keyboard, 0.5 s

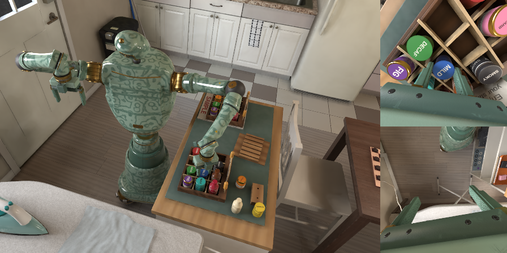R -497 812 956, 0 100 0, 99 0 -11, 110. L 137 1080 776, 1 100 0, 95 0 32, 45. Base. Camera 1149, 5 70 71, 100 -6 0

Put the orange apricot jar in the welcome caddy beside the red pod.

L> d1 r8 z7
